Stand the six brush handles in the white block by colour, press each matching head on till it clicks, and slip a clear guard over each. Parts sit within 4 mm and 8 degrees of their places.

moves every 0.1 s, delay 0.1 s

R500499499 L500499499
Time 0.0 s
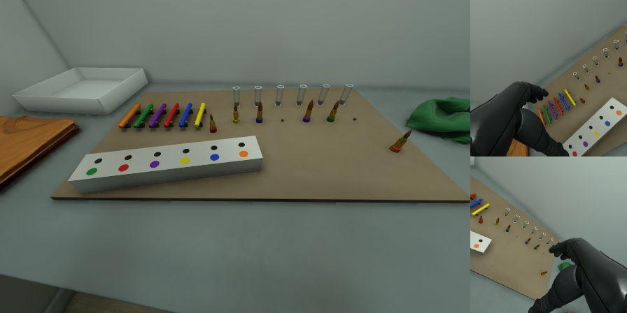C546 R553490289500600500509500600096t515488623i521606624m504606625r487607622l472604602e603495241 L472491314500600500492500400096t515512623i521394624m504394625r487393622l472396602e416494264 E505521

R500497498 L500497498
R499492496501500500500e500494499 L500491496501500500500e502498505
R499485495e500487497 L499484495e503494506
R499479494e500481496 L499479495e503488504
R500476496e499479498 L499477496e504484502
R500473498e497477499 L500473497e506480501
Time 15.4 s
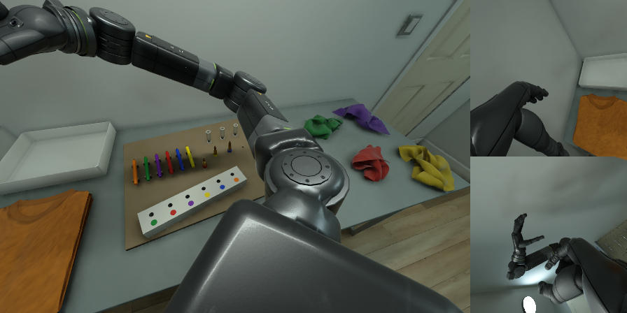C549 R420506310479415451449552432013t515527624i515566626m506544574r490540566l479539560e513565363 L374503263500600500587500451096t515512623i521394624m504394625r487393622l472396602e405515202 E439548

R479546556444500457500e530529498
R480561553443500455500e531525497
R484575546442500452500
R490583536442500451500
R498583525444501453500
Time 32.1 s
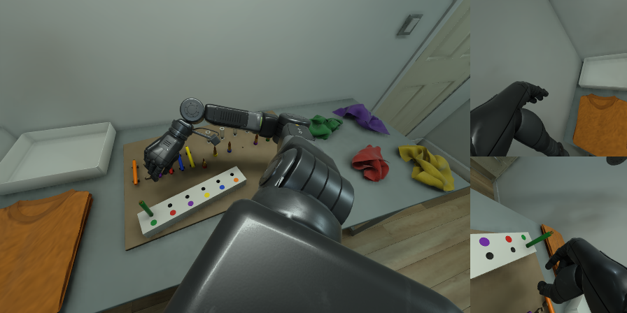C549 R449617331463592488459472413013t515527624i515567625m507543574r490540566l479539560e550589355 L374503263500600500587500451096t515512623i521394624m504394625r487393622l472396602e405515202 E439548

R493504519492510485500
R493504519492510485500
R493504519492510485500
R493504518492510485500
R493504519492511485500
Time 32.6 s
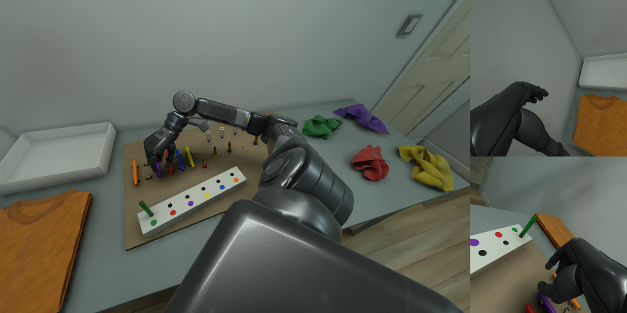C549 R447620341485596478438473426013t515527624i515567625m507543574r490540566l479539560e541591356 L374503263500600500587500451096t515512623i521394624m504394625r487393622l472396602e405515202 E439548

R493504519492510486500
R493505519492510486500
R493506519492510485500
R493506519492510485500
R494506520492510485500
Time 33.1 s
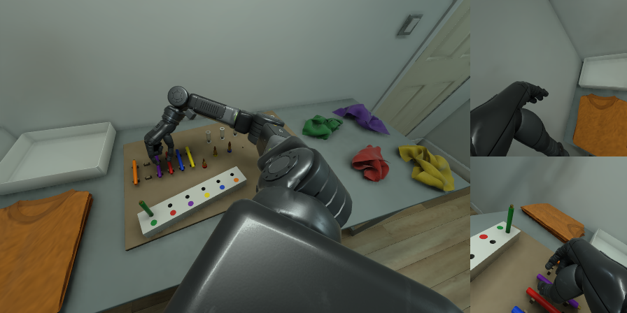C549 R444623350505593464420482442013t515527624i515567625m507543574r490540566l479539560e530591357 L374503263500600500587500451096t515512623i521394624m504394625r487393622l472396602e405515202 E439548

R494507519492510485500
R494508519493509486500
R494508518494508488500
R495509514496506492500
R497509510498504495500
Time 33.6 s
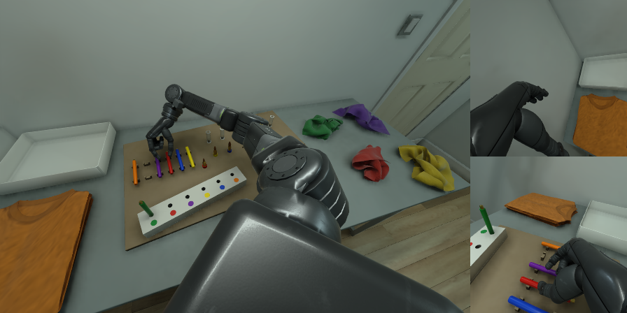C549 R441627360520584450409496458013t515527624i515567625m507543574r490540566l479539560e518590356 L374503263500600500587500451096t515512623i521394624m504394625r487393622l472396602e405515202 E439548

R499505505
R500501501
hold
hold
R502502498
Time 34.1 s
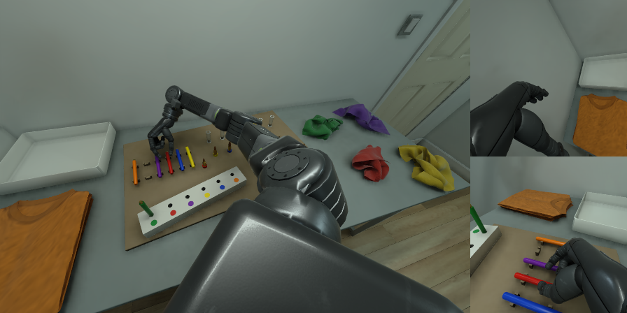C549 R440630363522582447408499461013t515527624i515567625m507543574r490540566l479539560e514590356 L374503263500600500587500451096t515512623i521394624m504394625r487393622l472396602e405515202 E439548

R503506498500499500500
R504512498
R503516498
R502515498
R501510499
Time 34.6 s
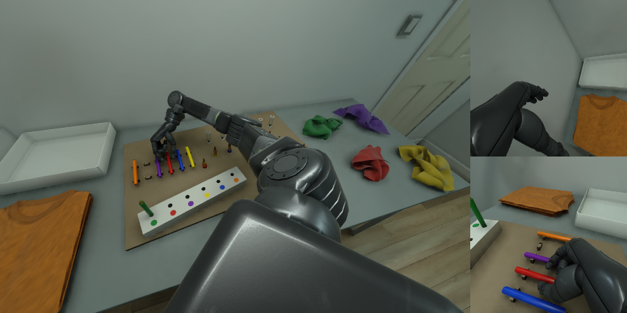C549 R442635363522582447408499460013t515527624i515567625m507543574r490540566l479539560e514592355 L374503263500600500587500451096t515512623i521394624m504394625r487393622l472396602e405515202 E439548

R501505499
hold
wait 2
R500499499t500505500i501495500
R500500499
Rt500505500i500495500
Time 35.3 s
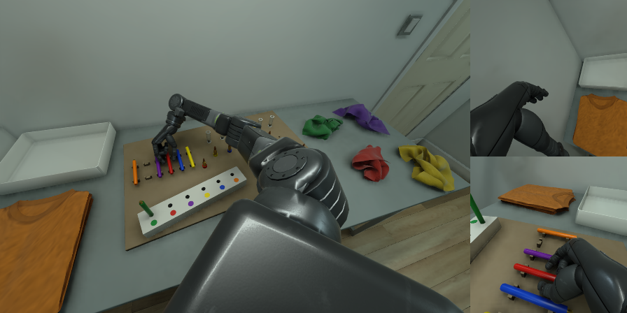C549 R442638363522582447408499460011t515528624i515566626m507543574r490540566l479539560e514593354 L374503263500600500587500451096t515512623i521394624m504394625r487393622l472396602e405515202 E439548

Rt500505500i500495500
Rt500505500i500495500
Rt500505500i501494500
Rt500503499i501496499
Rt501510496i502490496m500500498r500500498l500500498
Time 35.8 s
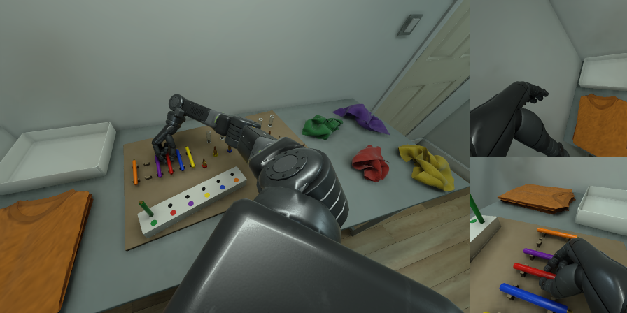C549 R442638363522582447408499460002t515535625i516560626m507543574r490540566l479539560e513593354 L374503263500600500587500451096t515512623i521394624m504394625r487393622l472396602e405515202 E439548

Rt502517493i503484493m500500497r500500497
R500498499t502519493i503482493m500500497l501500497
R501492498m500500497r500500497e501495504
R501485498501499500500m500500497r500500497l501500498
R502480495502497503500m500500497r500500497l500500498
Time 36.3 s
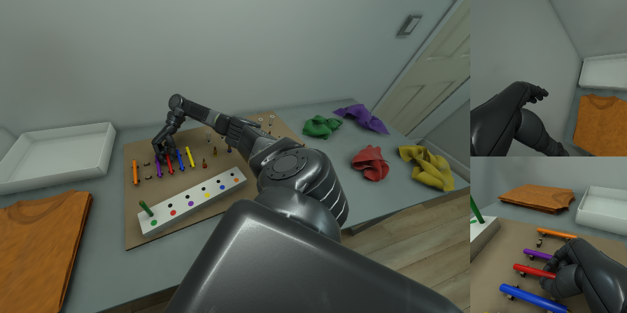C549 R442637362522582447408499460000t516536624i517558625m507543570r490540563l479539557e514592355 L374503263500600500587500451096t515512623i521394624m504394625r487393622l472396602e405515202 E439548

R503479490503495507500m500500497r500500497l500500498
R505480487504492511500
R506482484505490513500m500500497r500500497l500501498
R506484484506488515500
R506486483506488515500
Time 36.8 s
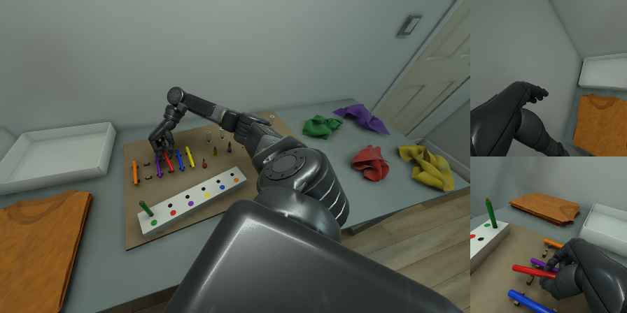C549 R443628359516588454414490451000t515536624i517558625m507543566r491540559l479540554e521591357 L374503263500600500587500451096t515512623i521394624m504394625r487393622l472396602e405515202 E439548

R506487482505488516500m500501498r499501498l500501498
R507487482506488516500
R507488482506488515500
R507488482506488515500t503517494m500501499r500502499l500501499
R507489481506488515500
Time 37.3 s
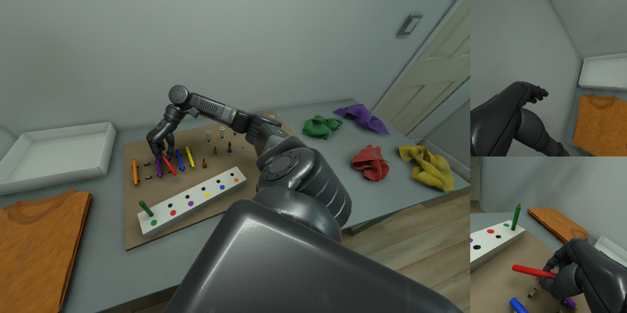C549 R445622351500594466431476432000t515536624i517558625m507544563r490541556l478541551e530592357 L374503263500600500587499451096t515512623i521394624m504394625r487393622l472396602e405515202 E439548

R508489482506488515500
R507490482506488516500e516498500
R507490482505488516500
R507490481505488515500
R508490481506488515500
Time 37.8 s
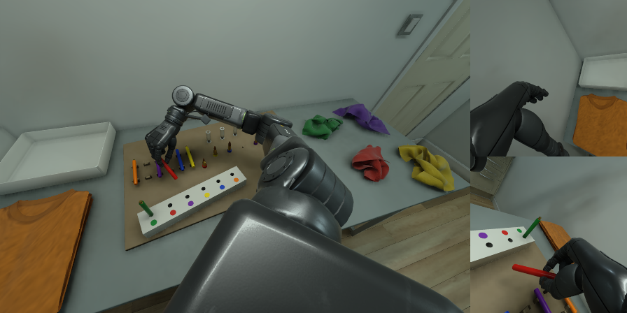C549 R448618343480595474454468417001t516536624i517558625m507545563r490542556l478542551e538591356 L374503263500600500587499451096t515512623i521394624m504394625r487393622l472396602e405515202 E439548

R508491482506488515500
R508492482506488516500
R507492482506488516500
R507492481506488515500
R507492481506488515500
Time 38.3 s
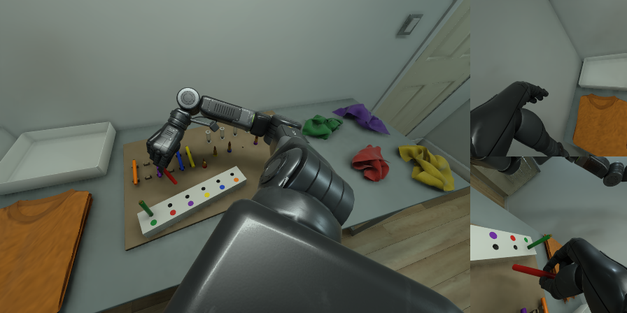C549 R451613334460589478482469407001t516536624i517558625m507545563r490542556l478542551e545591355 L374503263500600500587500451096t515512623i521394624m504394625r487393622l472396602e405515202 E439548

R508492481506488515500
R508493481506488515500
R508494482506488515500
R507495481506488516500
R507495481506488516500e510501496
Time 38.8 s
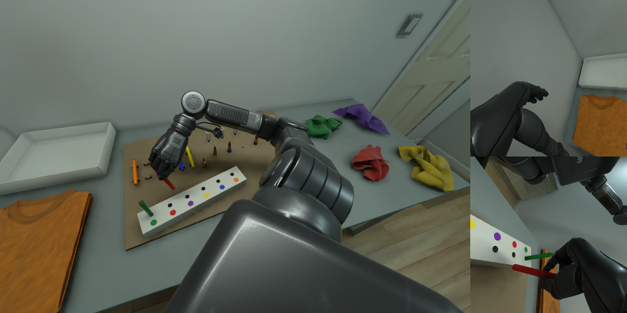C549 R454610325442578477509478403001t516536624i517558625m507545563r490542556l478542551e550592353 L374503263500600500587500451096t515512623i521394624m504394625r487393622l472396602e405515202 E439548

R507497481506488515500
R507499481506488515500t504518494
R507502481505489514500
R506506482505490513500
R504510487504493509500
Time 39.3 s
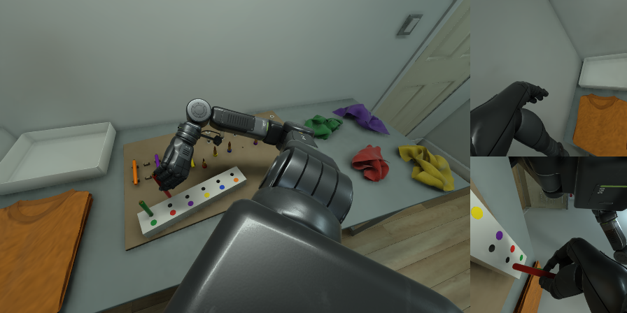C549 R457609316428563471533494406001t517536624i517558625m507545563r490542556l478542551e554594351 L374503263500600500587500451096t515512623i521394624m504394625r487393622l472396602e404515202 E439548

R503512492502496505500
R502508496501498502500
hold
hold
hold
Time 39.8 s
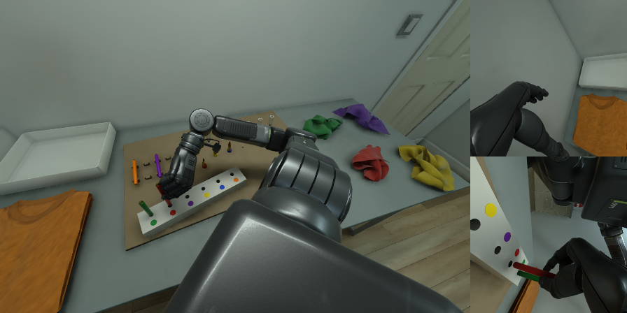C549 R458613312425558468540500408001t517536624i517558626m507545563r490542556l478542551e556597348 L374503263500600500587500451096t515512623i521394624m504394625r487393622l472396602e404515202 E439548

R500500499500500500500
R500503499500500502500
R500505499
R500505499500500502500
R500505499
R500505499
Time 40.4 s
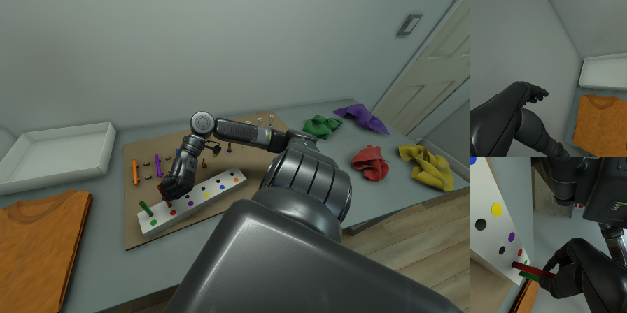C549 R458615312424556468540501408001t517536624i517558626m507545563r490542556l478542551e557598347 L374503263500600500587500451096t515512623i521394624m504394625r487393622l472396602e404515202 E439548

R500506499
R500505499t501517494
R500505499
R500505499
R500506499
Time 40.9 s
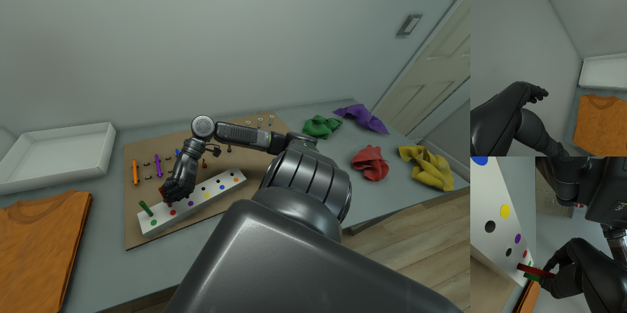C549 R458618312424556468540501408001t517536624i517558626m507545563r490542556l478542551e557599346 L374503263500600500587500451096t515512623i521394624m504394625r487393622l472396602e404515202 E439548

R500505499
R500505499
R500505499
R500506499
R500505499
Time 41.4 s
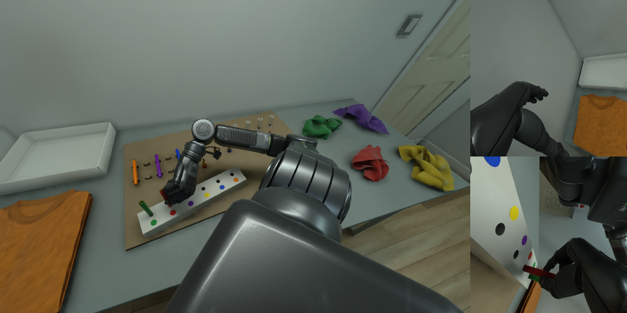C549 R458621313424556468540501408001t517536624i517558626m507545563r490542556l478542551e558601345 L374503263500600500587500451096t515512623i521394624m504394625r487393622l472396602e404515202 E439548

R500505499
R500505499
hold
hold
hold
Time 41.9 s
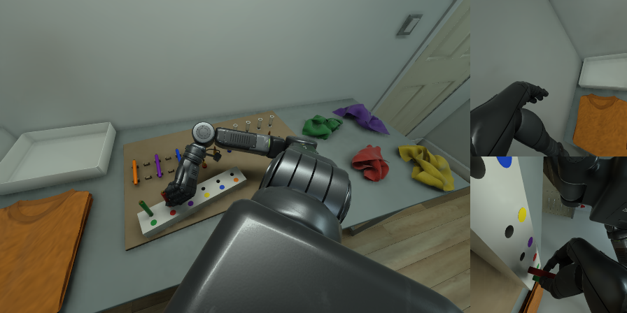C549 R458624313423556468540501408001t516536624i517558626m507545563r490542556l478542551e558602344 L374503263500600500587500451096t515512623i521394624m504394625r487393622l472396602e404515202 E439548

Rt501510497i501490497
R499498499t500501500i500499500
Rt500499500i500501500
Rt500498500i500501500
Ri500502499
R501498499t500498500i500502500
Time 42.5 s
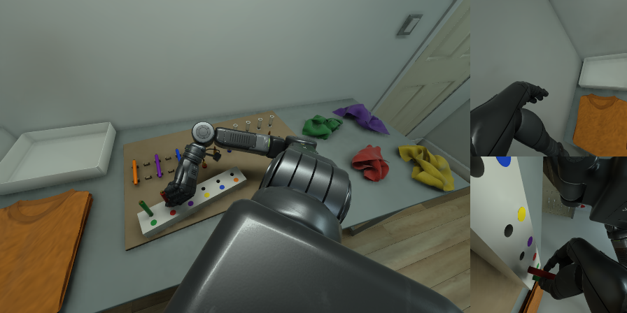C549 R458624313424556468540501408004t516534625i517560626m507545563r490542556l478542551e558602344 L374503263500600500587500451096t515512623i521394624m504394625r487393622l472396602e404515202 E439548

R506495501t500494500i500506500m500500502r500498502l500499501
R511491503t499494500i499505500m500499506r500498506l501498505
R513486505500502498500r500499505l500498504e513482505
R513481506498503496500m500500506r500500503l501498504
R511480508496506491500i499500500m499501504r500500502l500499504
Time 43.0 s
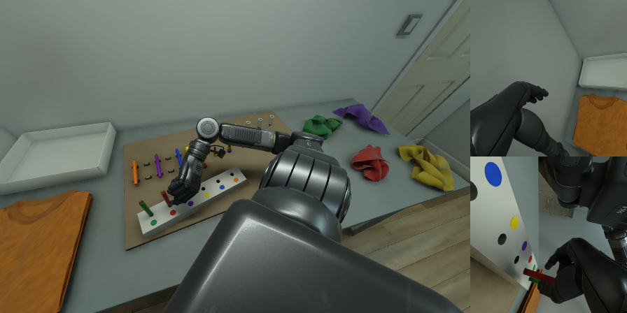C549 R462620314424557469538501408013t515528625i516566626m507544568r490541561l478540555e561598345 L374503263500600500587500451096t515512623i521394624m504394625r487393622l472396602e404515202 E439548

R508481509494509488500m500500502r500500502l501499504
R503483512494511486500m500500502r500500502l500500503
R499485514493511485500m500500502r500500502
R495489517493511484500r500500502
R492493517493511484500m500500502r500500502
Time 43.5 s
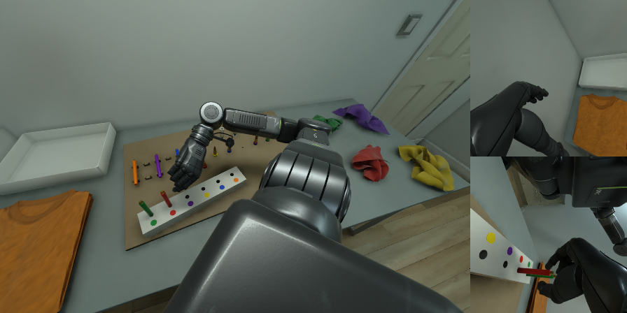C549 R464612321433570474521484404013t515527625i515566626m506544572r490541564l478539559e564589349 L374503263500600500587500451096t515512623i521394624m504394625r487393622l472396602e404515202 E439548

R490496517493512485500r500500502
R488499517493512485500m500499501
R487501516493511485500
R486502515493511485500
R485503514493512485500
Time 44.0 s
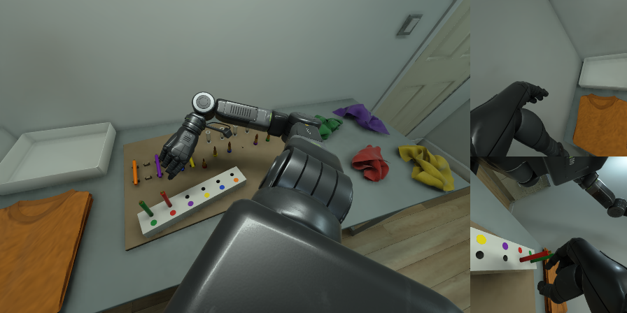C549 R460612330450583475495469405013t515527625i515566626m506544574r490540566l478539559e557587353 L374503263500600500587500451096t515512623i521394624m504394625r487393622l472396602e404515202 E439548

R485504514493512485500
R485504514493511485500
R485505514493511485500
R485505514493512484500
R485506514494512484500
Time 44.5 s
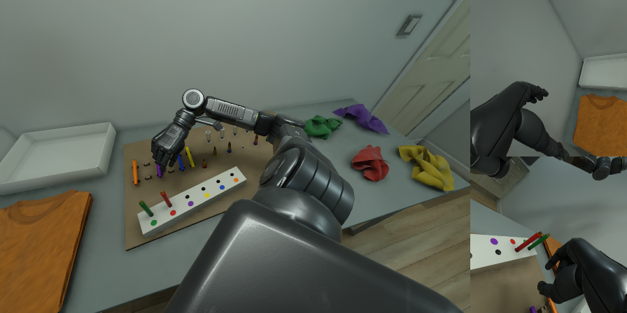C549 R453615338468591472468462413013t515527625i515566626m506544574r490541566l478539559e547590355 L374503263500600500587500451096t515512623i521394624m504394625r487393622l472396602e404515202 E439548

R485506513494511485500
R485506513493511485500
R485506513493512485500
R485506514494512485500
R485507513494512485500
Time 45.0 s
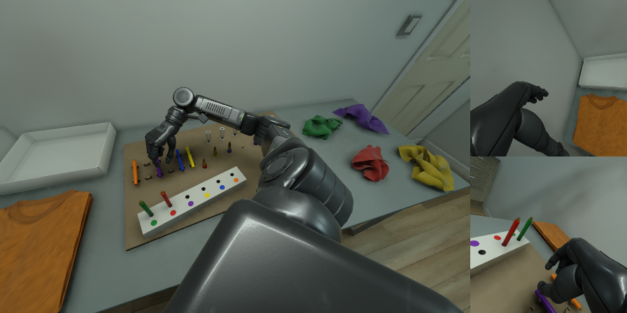C549 R446619345487593465441465427013t515527625i515566626m506544574r490541566l478539559e536592356 L374503263500600500587500451096t515512623i521394624m504394625r487393622l472396602e405515202 E439548

R485507514493511485500
R486508513493511485500
R485508513493512484500
R486508513494512485500
R486508514494511485500
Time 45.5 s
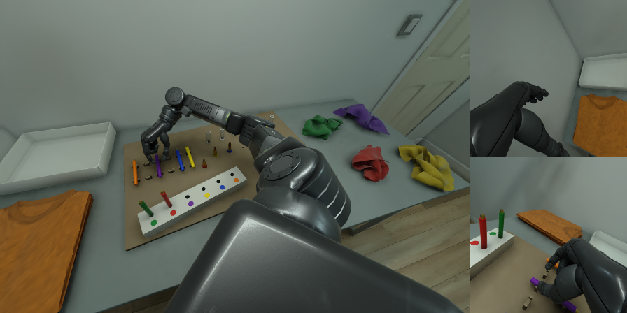C549 R439623352504589454420476445013t515527625i515566626m506544574r490541566l478539559e524593356 L374503263500600500587500451096t515512623i521394624m504394625r487393622l472396602e405515202 E439548

R486510514494510486500
R486510513494510487500
R489511510496507491500
R492510507498504495500
R497506503
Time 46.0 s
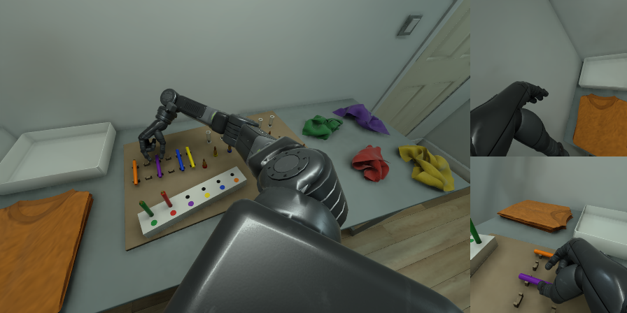C549 R433629358514582444409489460013t515527625i515566626m506544574r490541566l478539559e512591355 L374503263500600500587500451096t515512623i521394624m504394625r487393622l472396602e405515202 E439548

hold
R501498499501500500500
hold
R500499499
hold
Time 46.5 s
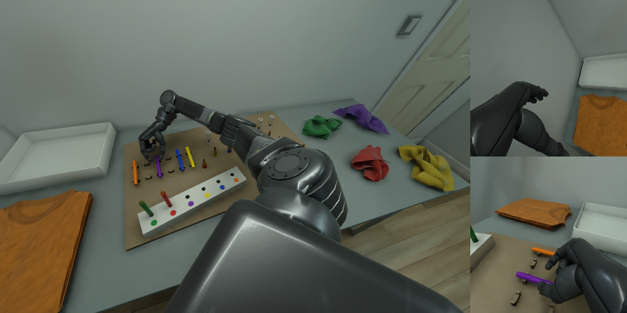C549 R432630359515582444408490461013t515527625i515566626m506544574r490541566l478539559e509591354 L374503263500600500587500451096t515512623i521394624m504394625r487393622l472396602e405515202 E439548

hold
R500501498
R500505498
R500512498
R500516499
R500515499
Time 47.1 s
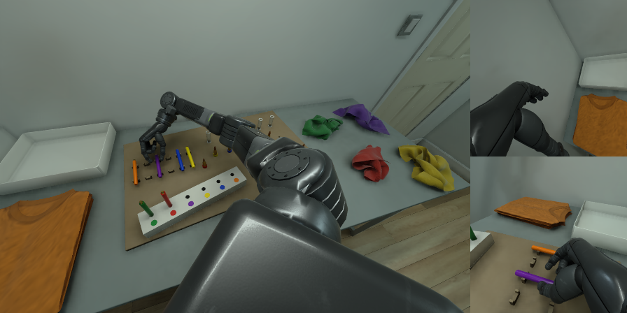C549 R432633359515582444408490461013t515527625i515566626m506544574r490541566l478539559e509592354 L374503263500600500587500451096t515512623i521394624m504394625r487393622l472396602e405515202 E439548

R501510499500500501500
R501504498
hold
R500499499500500500500
Re499496502
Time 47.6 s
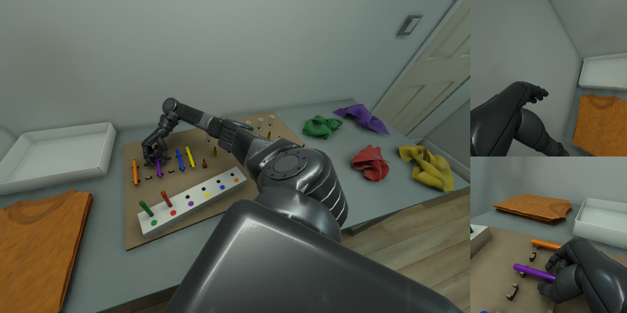C549 R432638359514582444409489461013t515527625i515566626m506544574r490541566l478539559e508594352 L374503263500600500587500451096t515512623i521394624m504394625r487393622l472396602e405515202 E439548

hold
R501498499
hold
hold
R500499498t500506500i501494500
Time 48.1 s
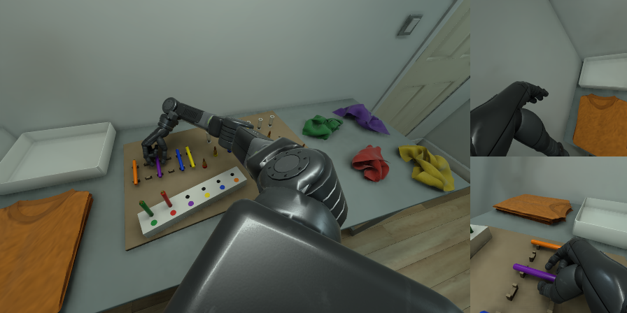C549 R432638359514582444409489461013t515527625i515566626m506544574r490541566l478539559e508593353 L374503263500600500587500451096t515512623i521394624m504394625r487393622l472396602e405515202 E439548

R500500498
Ri501494500
Rt500505500i500494500
R501499499t500505500i500494500
Rt500501500i500498500
